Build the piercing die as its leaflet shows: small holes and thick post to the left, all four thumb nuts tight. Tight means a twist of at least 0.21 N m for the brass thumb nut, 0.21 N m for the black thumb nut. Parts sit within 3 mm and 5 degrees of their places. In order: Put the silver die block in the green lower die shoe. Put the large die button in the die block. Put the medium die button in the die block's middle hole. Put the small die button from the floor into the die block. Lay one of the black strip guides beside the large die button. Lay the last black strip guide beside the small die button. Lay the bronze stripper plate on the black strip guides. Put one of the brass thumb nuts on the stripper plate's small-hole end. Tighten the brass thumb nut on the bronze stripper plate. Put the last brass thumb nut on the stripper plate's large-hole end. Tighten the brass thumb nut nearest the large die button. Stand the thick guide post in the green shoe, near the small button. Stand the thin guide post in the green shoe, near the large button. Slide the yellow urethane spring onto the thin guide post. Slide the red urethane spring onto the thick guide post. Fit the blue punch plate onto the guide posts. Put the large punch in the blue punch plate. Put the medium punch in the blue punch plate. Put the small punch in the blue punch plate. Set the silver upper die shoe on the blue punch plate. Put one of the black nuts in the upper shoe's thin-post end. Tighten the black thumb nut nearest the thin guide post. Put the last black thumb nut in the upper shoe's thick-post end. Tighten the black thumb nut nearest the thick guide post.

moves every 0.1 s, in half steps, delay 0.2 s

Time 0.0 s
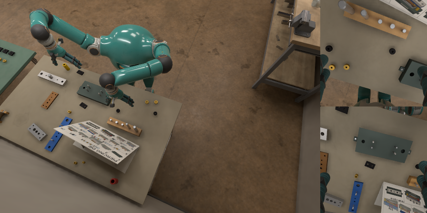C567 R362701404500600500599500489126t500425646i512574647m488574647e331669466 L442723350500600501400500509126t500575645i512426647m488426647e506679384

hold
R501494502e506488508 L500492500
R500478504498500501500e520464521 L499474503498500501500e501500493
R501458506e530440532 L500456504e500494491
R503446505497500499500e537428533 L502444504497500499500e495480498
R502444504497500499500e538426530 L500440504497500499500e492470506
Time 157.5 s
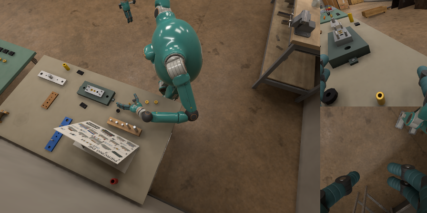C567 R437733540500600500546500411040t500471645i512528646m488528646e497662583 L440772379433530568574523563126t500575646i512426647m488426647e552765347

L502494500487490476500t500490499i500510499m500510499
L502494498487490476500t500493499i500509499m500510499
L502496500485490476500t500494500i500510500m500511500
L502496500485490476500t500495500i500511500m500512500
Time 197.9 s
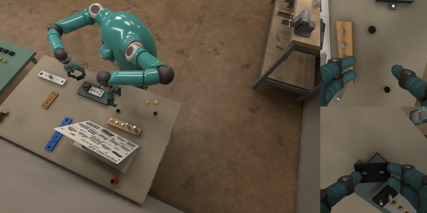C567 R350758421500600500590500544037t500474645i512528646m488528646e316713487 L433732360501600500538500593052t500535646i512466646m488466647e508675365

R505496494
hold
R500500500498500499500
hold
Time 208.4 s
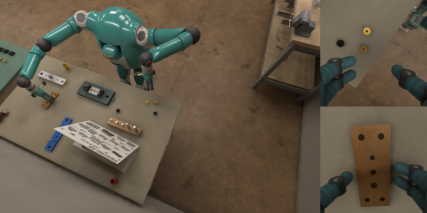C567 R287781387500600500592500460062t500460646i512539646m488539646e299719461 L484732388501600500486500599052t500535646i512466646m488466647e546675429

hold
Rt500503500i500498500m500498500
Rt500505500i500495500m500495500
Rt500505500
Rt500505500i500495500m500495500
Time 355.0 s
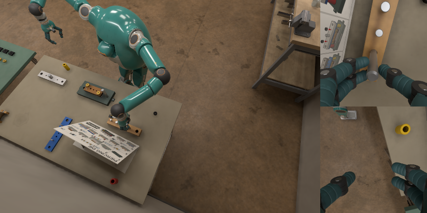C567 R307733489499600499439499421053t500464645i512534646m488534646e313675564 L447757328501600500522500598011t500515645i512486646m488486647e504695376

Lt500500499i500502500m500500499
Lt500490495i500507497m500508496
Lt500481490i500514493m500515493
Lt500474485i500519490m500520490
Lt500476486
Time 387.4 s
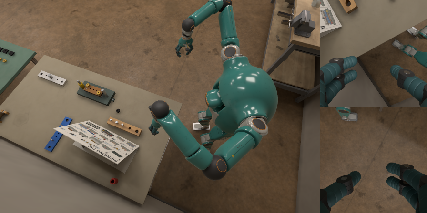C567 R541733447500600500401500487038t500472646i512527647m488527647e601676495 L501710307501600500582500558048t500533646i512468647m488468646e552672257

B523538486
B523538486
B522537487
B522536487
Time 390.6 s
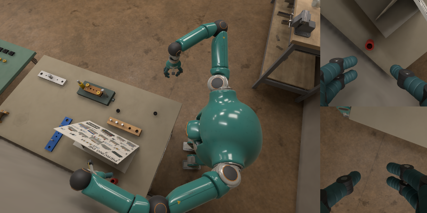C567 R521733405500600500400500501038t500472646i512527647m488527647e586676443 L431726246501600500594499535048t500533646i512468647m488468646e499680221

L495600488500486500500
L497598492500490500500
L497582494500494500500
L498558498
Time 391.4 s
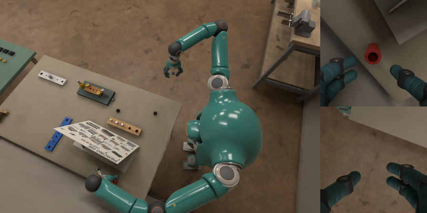C567 R521733405500600500400500501038t500472646i512527647m488527647e586676443 L429759243501600500589499546048t500533646i512468647m488468646e498696216

L498522500
L498546502
L498556502
L498552500
L500540500
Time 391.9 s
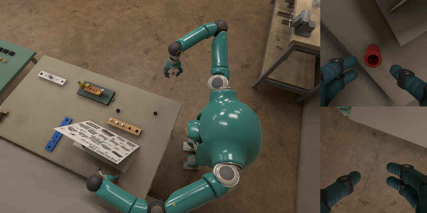C567 R521733405500600500400500501038t500472646i512527647m488527647e586676443 L429762243501600500589499547048t500533646i512468647m488468646e498699216

L500528500
L500514500
hold
hold
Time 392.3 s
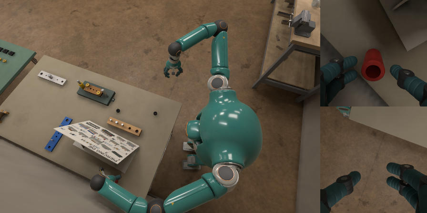C567 R521733405500600500400500501038t500472646i512527647m488527647e586676443 L429772243501600500589499546048t500533646i512468647m488468646e497703216

Lt500496500i500504500m500504500
Lt500495500i500505500m500505500
Lt500495500
Lt500495500i500505500m500505500
Lt500495500i500505500m500505500
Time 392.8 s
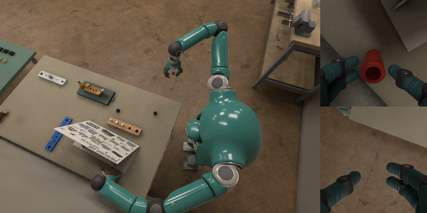C567 R521733405500600500400500501038t500472646i512527647m488527647e586676443 L429773243501600500589499546041t500530646i512471647m488471646e497704216

Lt500495500i500505500
Lt500495500i500505500m500505500
Lt500495500i500505500m500504500
Lt500495500i500505500m500504500
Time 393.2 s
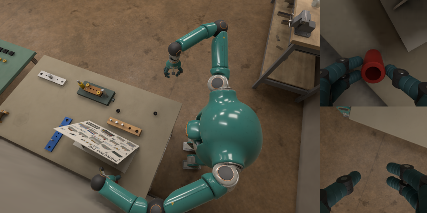C567 R521733405500600500400500501038t500472646i512527647m488527647e586676443 L429773243501600500589499546030t500524646i512477646m488476646e497704216

Lt500499500i500501500m500501500
Lt500495498i500503499m500503499
Lt500491497i500506498m500505498
Lt500489496i500508497m500507498
hold
Li500508498m500508498
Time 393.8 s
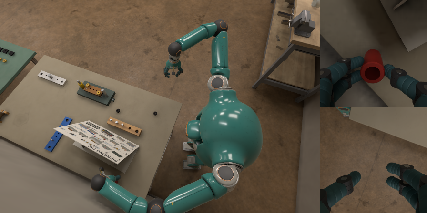C567 R521733405500600500400500501038t500472646i512527647m488527647e586676443 L429773243501600500589499546026t500522646i512479647m488478646e497704216

hold
hold
L500492500
L502482500
L502464502
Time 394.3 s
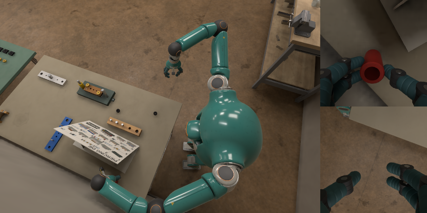C567 R521733405500600500400500501038t500472646i512527647m488527647e586676443 L429773243501600500589499546025t500521645i512479647m488479646e497704216

L502446504500502500500
L503422506500504500500
L503400508500504500500
L505390510500504500500
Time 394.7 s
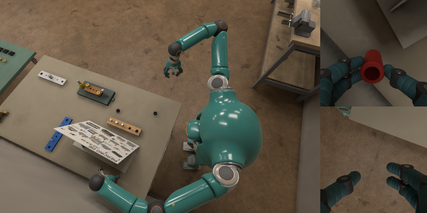C567 R521733405500600500400500501038t500472646i512527647m488527647e586676443 L430766243501600500589499546025t500521645i512479647m488479646e498700215

L505390510500504500500
L505392508500504500500
L505390508500504500500
L511390509
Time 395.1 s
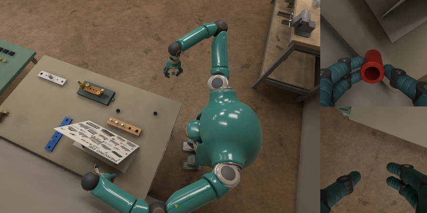C567 R521733405500600500400500501038t500472646i512527647m488527647e586676443 L430743245500600500590500543025t500521645i512479647m488479646e499689216

L523396512498500498500
L543406512498490498500
L561420513500482500500
L576444517500474500500e536464457
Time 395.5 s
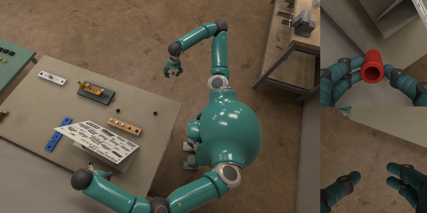C567 R521733405500600500400500501038t500472646i512527647m488527647e586676443 L433719247501600500591500542025t500521645i512479647m488479646e500678220

L579468527500466500500e536466459
L566490538502462498500e526474476
L551506550502462498500e513482493
L537512557502462500500
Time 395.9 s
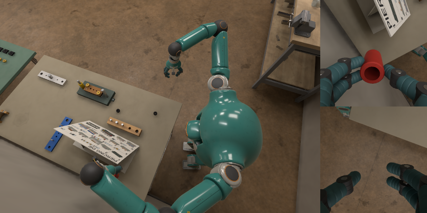C567 R521733404500600500400500501038t500472646i512527647m488527647e586676443 L448706252500600499581501558025t500521645i512479647m488479646e507670212

L530520562500462498500
L524522564500462498500
L520524565502462500500
L518526567502464500500
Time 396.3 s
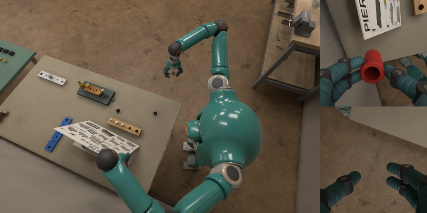C567 R521733405500600500400500501038t500472646i512527647m488527647e585676443 L457708262500600500564500577025t500521645i512479647m488479646e508668213

L518526567500464500500
L518526567500462500500
L518526567502462500500e487494537
L518526565502462500500e489492539
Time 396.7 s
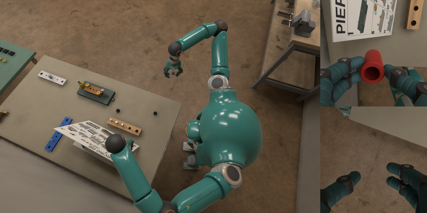C567 R521733405500600500400500501038t500472646i512527647m488527647e585676443 L462714278500600499537500593025t500521645i512479647m488479646e505667219

L518526565502462500500
L518526567500462500500
L518528567500462500500
L518526567502464500500
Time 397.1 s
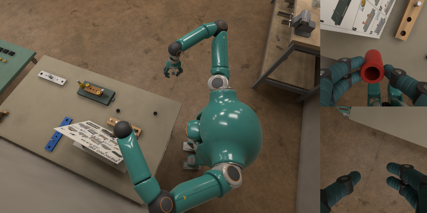C567 R521733405500600500400500501038t500472646i512527647m488527647e586676443 L466719293500600500508500600025t500521645i512479647m488479646e502666228

L520526565502464500500
L518526565500462500500i500509497
L518524563500464500500
L515520553502470500500
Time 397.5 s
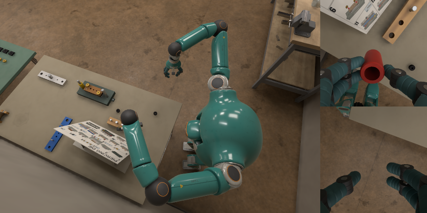C567 R521733405500600500400500501038t500472646i512527647m488527647e585676443 L470725307500600500480500598025t500521645i512479647m488479646e499667239

L512514539502478500500
L506508520500488500500
hold
L500500500
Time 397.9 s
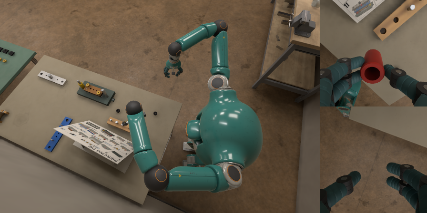C567 R521733405500600500400500501038t500472646i512527647m488527647e585676443 L473730318500600501460500591025t500521645i512479647m488479646e498668249

hold
hold
B499498503
B497495507
B494491512
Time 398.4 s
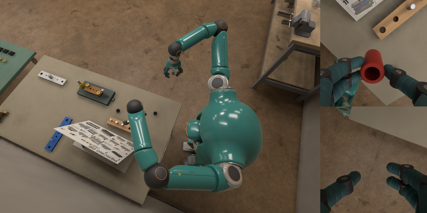C567 R521733405500600500400500500038t500472646i512527647m488527647e586676443 L473730320500600500457500590025t500521645i512479647m488479646e498668250

B491486518
B489482523
B487479527
B486476531
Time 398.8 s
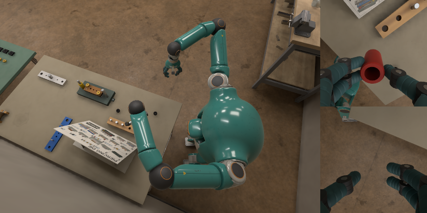C567 R520733406500600500400500496038t500472646i512527647m488527647e583676446 L476730319500600500453500588025t500521645i512479647m488479646e503668250

B484472536
B482470540
B481468542
B480465544
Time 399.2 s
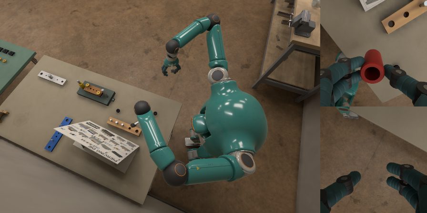C567 R517733409500600500401500486038t500472646i512527647m488527647e577676455 L483730319500600501444500583025t500521645i512479647m488479646e516668252

B479463547
B478462549
B478462550
B478461551
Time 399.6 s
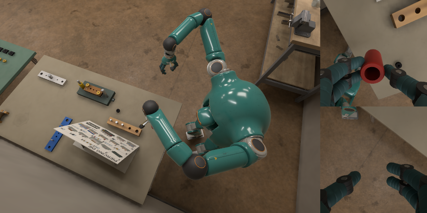C567 R514733414500600500404500472038t500472646i512527647m488527647e567676467 L492730319500600500433500574025t500521645i512479647m488479646e534668258

B478461550
B477462550
B478463548
B479464547
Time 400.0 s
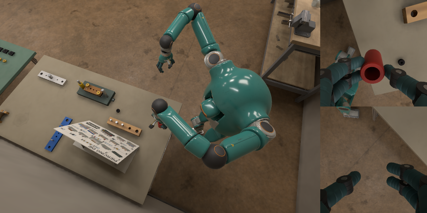C567 R509733418500600500409500458038t500472646i512527647m488527647e553676479 L502730321500600500422500563025t500521645i512479647m488479646e553668267

B480465545
B481467543
B482470539
B484473535
